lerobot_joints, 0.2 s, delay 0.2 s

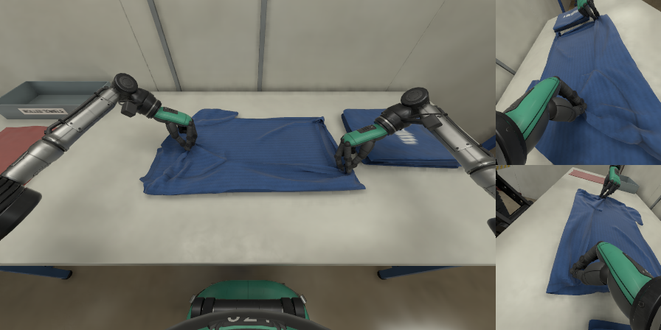R joints 52 49 -36 71 101 -101 -59, 467 -302 839, -41 7 -91, 18 98 0, 0, tips 14 44 125, 23 45 124, 6 55 126, -10 43 56, -22 42 51. L joints 65 42 -51 70 99 -81 -48, 553 198 846, -24 -9 -97, -34 94 0, 0, tips 15 -42 124, 24 -45 124, 7 -50 126, -10 -43 56, -22 -41 51. Torso joints 219. Base. Head 0 43. Camera 148 0 1261, 62 0 -79, 0 -100 0
{"right_j1.pos": 52.4, "right_j2.pos": 49.3, "right_j3.pos": -35.6, "right_j4.pos": 70.7, "right_j5.pos": 101.2, "right_j6.pos": -101.3, "right_j7.pos": -59.1, "right_grip.pos": 0, "right_thumb_x.pos": 14.3, "right_thumb_y.pos": 43.9, "right_thumb_z.pos": 124.6, "right_index_x.pos": 23.4, "right_index_y.pos": 45.1, "right_index_z.pos": 123.9, "right_middle_x.pos": 6.1, "right_middle_y.pos": 54.9, "right_middle_z.pos": 126.4, "right_ring_x.pos": -10.1, "right_ring_y.pos": 43.2, "right_ring_z.pos": 55.8, "right_little_x.pos": -21.9, "right_little_y.pos": 41.7, "right_little_z.pos": 50.8, "left_j1.pos": 64.6, "left_j2.pos": 41.7, "left_j3.pos": -50.7, "left_j4.pos": 70.1, "left_j5.pos": 99.0, "left_j6.pos": -81.0, "left_j7.pos": -48.2, "left_grip.pos": 0, "left_thumb_x.pos": 15.3, "left_thumb_y.pos": -42.0, "left_thumb_z.pos": 124.4, "left_index_x.pos": 23.5, "left_index_y.pos": -45.0, "left_index_z.pos": 123.9, "left_middle_x.pos": 6.6, "left_middle_y.pos": -49.8, "left_middle_z.pos": 126.3, "left_ring_x.pos": -10.1, "left_ring_y.pos": -42.6, "left_ring_z.pos": 56.1, "left_little_x.pos": -21.8, "left_little_y.pos": -41.5, "left_little_z.pos": 51.0, "t1.pos": 219.0, "forward.pos": 0.0, "left.pos": 0.0, "turn_left.pos": 0.0, "pan.pos": 0.1, "tilt.pos": 43.1}

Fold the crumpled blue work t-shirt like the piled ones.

{"right_j1.pos": 52.6, "right_j2.pos": 48.9, "right_j3.pos": -35.8, "right_j4.pos": 69.9, "right_j5.pos": 101.0, "right_j6.pos": -101.6, "right_j7.pos": -59.3, "right_grip.pos": 0, "right_thumb_x.pos": 21.9, "right_thumb_y.pos": 86.2, "right_thumb_z.pos": 96.8, "right_index_x.pos": 16.3, "right_index_y.pos": 27.9, "right_index_z.pos": 113.8, "right_middle_x.pos": 4.0, "right_middle_y.pos": 30.7, "right_middle_z.pos": 111.2, "right_ring_x.pos": -10.2, "right_ring_y.pos": 43.5, "right_ring_z.pos": 55.7, "right_little_x.pos": -21.5, "right_little_y.pos": 41.7, "right_little_z.pos": 50.7, "left_j1.pos": 64.6, "left_j2.pos": 41.4, "left_j3.pos": -50.7, "left_j4.pos": 69.5, "left_j5.pos": 98.8, "left_j6.pos": -80.7, "left_j7.pos": -48.7, "left_grip.pos": 0, "left_thumb_x.pos": 21.5, "left_thumb_y.pos": -84.3, "left_thumb_z.pos": 96.9, "left_index_x.pos": 15.8, "left_index_y.pos": -27.1, "left_index_z.pos": 113.3, "left_middle_x.pos": 2.6, "left_middle_y.pos": -26.1, "left_middle_z.pos": 110.7, "left_ring_x.pos": -10.6, "left_ring_y.pos": -42.1, "left_ring_z.pos": 56.6, "left_little_x.pos": -21.4, "left_little_y.pos": -41.4, "left_little_z.pos": 51.2, "t1.pos": 219.1, "forward.pos": 0.0, "left.pos": 0.0, "turn_left.pos": 0.0, "pan.pos": -0.1, "tilt.pos": 43.0}
